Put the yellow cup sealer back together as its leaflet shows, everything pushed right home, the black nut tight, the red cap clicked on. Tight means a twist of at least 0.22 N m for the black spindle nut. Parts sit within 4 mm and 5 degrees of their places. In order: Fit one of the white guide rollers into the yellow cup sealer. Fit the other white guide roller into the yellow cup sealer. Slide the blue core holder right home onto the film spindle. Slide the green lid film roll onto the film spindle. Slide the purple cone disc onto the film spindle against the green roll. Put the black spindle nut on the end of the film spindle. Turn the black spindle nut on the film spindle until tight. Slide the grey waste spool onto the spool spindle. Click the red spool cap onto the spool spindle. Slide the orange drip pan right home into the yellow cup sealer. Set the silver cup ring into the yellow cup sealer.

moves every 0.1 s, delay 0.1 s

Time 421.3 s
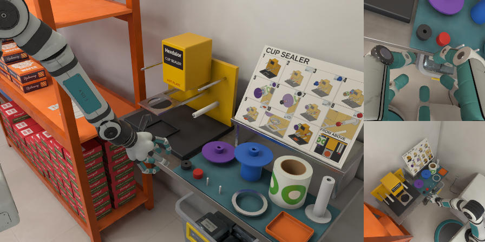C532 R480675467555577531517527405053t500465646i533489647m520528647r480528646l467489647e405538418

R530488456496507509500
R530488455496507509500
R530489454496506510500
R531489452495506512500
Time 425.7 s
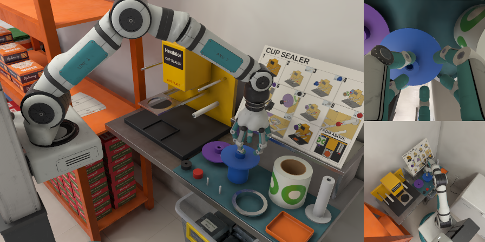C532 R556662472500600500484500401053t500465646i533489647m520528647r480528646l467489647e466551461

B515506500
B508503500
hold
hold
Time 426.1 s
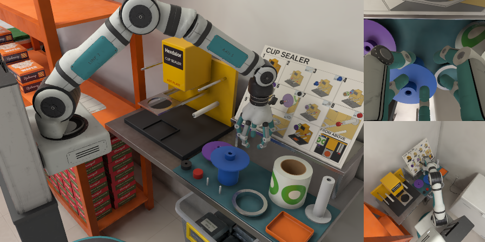C532 R560662478500600500484500401053t500465646i533489647m520528647r480528646l467489647e470551468

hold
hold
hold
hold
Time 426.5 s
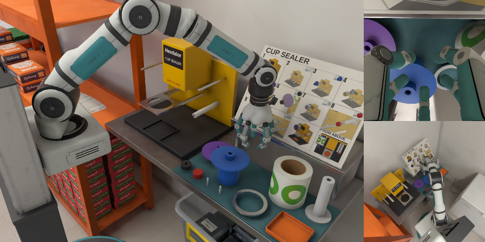C532 R560662478500600500484500401053t500465646i533489647m520528647r480528646l467489647e471551468

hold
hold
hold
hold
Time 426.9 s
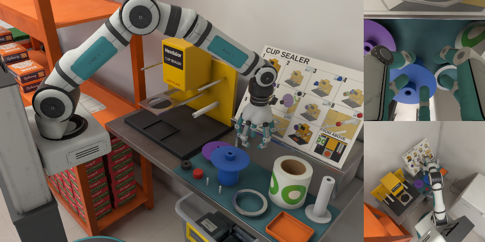C532 R560662478500600500484500401053t500465646i533489647m520528647r480528646l467489647e471551468

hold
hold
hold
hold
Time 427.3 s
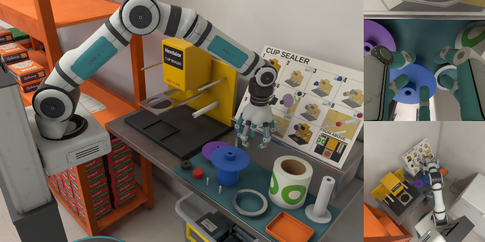C532 R560662478500600500484500401053t500465646i533489647m520528647r480528646l467489647e471551468

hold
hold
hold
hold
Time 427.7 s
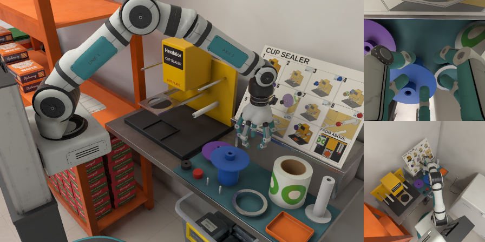C532 R560662478500600500484500401053t500465646i533489647m520528647r480528646l467489647e471551468

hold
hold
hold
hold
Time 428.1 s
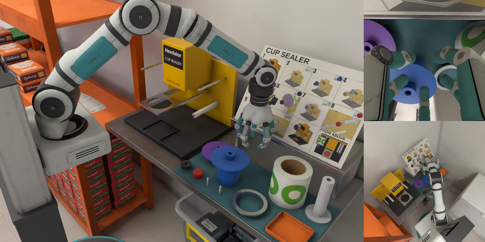C532 R560662478500600500484500401053t500465646i533489647m520528647r480528646l467489647e471551468

hold
R494495497
R487493493
R477496489
